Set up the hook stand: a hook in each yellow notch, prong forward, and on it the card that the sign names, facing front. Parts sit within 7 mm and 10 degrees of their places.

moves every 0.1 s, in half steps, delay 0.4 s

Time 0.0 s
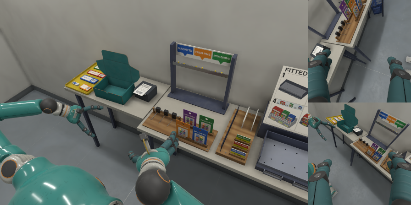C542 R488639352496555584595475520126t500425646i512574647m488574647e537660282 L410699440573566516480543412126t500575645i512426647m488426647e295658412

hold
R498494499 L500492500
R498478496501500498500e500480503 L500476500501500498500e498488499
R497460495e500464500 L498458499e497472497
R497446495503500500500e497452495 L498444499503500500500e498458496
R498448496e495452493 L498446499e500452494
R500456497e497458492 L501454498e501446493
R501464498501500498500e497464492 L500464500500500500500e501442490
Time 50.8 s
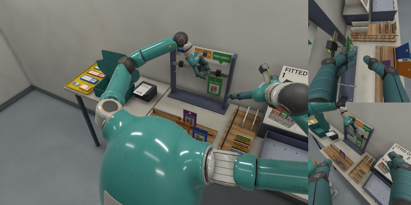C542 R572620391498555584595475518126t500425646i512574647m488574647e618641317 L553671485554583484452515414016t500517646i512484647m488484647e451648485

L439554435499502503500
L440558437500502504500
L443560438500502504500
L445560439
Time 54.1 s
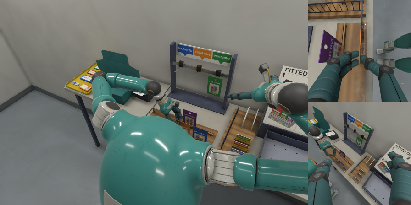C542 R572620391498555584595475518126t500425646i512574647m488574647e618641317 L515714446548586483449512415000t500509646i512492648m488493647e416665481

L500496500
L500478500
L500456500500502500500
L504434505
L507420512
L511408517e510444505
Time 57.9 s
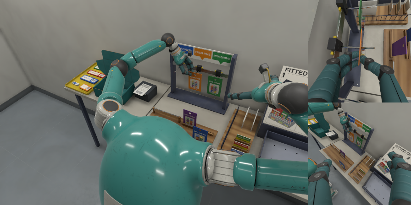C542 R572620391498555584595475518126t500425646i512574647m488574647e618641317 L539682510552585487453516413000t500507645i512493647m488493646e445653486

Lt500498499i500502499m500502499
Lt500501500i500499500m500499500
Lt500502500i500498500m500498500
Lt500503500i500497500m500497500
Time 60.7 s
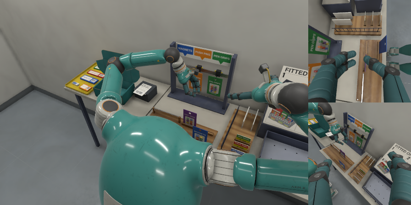C542 R572620391498555584595475518126t500425646i512574647m488574647e618641317 L538681460547587487451514414016t500518645i512484647m488484646e440648485

L496558450
L499552479
L499532496
hold
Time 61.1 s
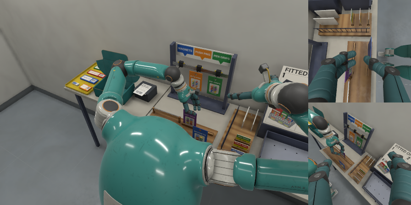C542 R572620391498555584595475518126t500425646i512574647m488574647e618641317 L536695438545588486449513415016t500518645i512484647m488484646e448655485

hold
hold
L501516502
L501530502498502501500
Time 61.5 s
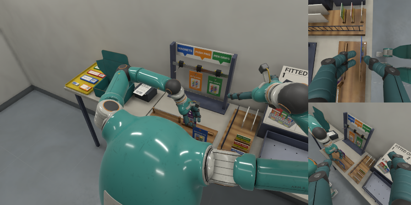C542 R572620391498555584595475518126t500425646i512574647m488574647e618641317 L536704433545588486449512415016t500518645i512484647m488484646e449660485

L500534500e497514499
L500528500
L500526500
L500524500
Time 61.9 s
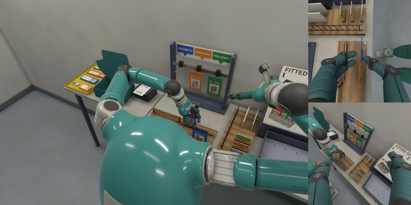C542 R572620391498555584595475518126t500425646i512574647m488574647e618641317 L536707434544588485448511415016t500518645i512484647m488484646e448662485

L500516500
hold
hold
Lt500496500i500505500m500503500
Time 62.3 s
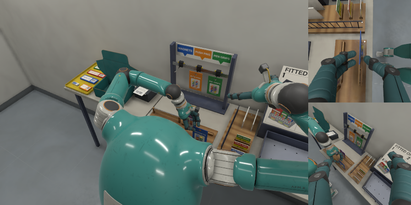C542 R572620391498555584595475518126t500425646i512574647m488574647e618641317 L536713433544588485448511415016t500518645i512484647m488484646e448665485

Lm500504500
Lt500495500i500506499
Lt500495500i500506499m500504500
Lt500496500i500505500m500504500
Lt500496500i500504500m500504500
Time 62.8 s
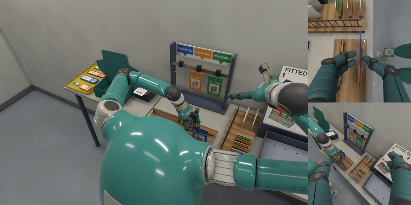C542 R572619391498555584595475518126t500425646i512574647m488574647e618641317 L536714433544588485448511415013t500516645i512486647m488485646e448666485

Lt500496500i500499500m500504500
Lt500496500i500499500m500504500
Lt500501500m500504500
Lt500498499i500504499m500501499
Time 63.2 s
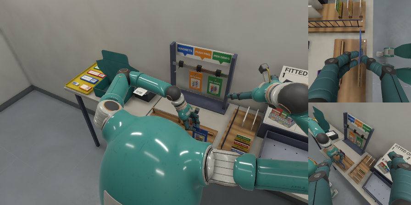C542 R572620391498555584595475518126t500425646i512574647m488574647e618641317 L536714434544588485448511415003t500511645i512492647m488490646e448666485

Lt500494497i500507498m500504498
Lt500489495i500509497m500506497
Lm500507497
Lm500507497
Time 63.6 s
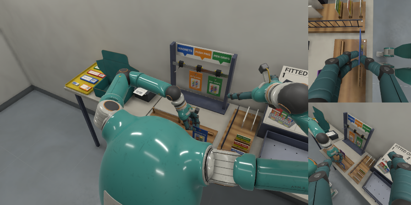C542 R572620391498555584595475518126t500425646i512574647m488574647e618641317 L536714434544588485448511415000t500509645i512492647m488493647e448666485

Li500508497
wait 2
L500478500
L501454502503500501500
L505432507
L509418512
L511406517
L510402522
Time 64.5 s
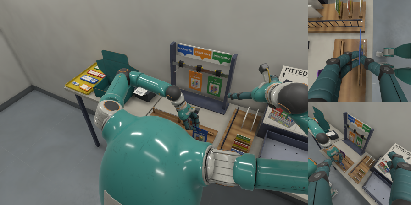C542 R572620391498555584595475518126t500425646i512574647m488574647e618641317 L536713433544588485448511415000t500508645i512493647m488493646e448665485

L507402530
L498410541
L481436563502498499500
L464464582
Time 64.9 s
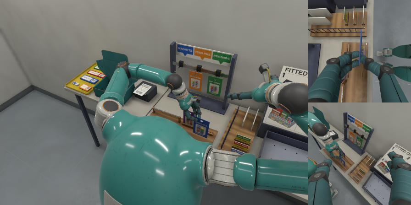C542 R572619391498555584595475518126t500425646i512574647m488574647e618641317 L537693437544589486448512415000t500508645i512493647m488493646e450651485

L453488590
L449502592
L449508592e423506493
L449508592502500499500
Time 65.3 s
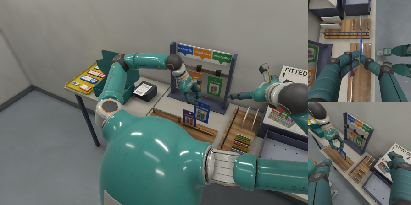C542 R572620391498555584595476518126t500425646i512574647m488574647e618641317 L535676447544589487449513415000t500508645i512493647m488493646e442644485

L449506592
L449506592
L447506592
L447506592
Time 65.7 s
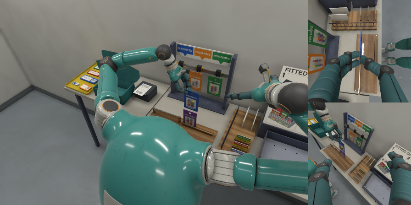C542 R572620391498555584595476518126t500425646i512574647m488574647e618641317 L526676465544589487449513415000t500508645i512493647m488493646e429646484

L449506592502500499500
L453508590
L471506583
L492506576
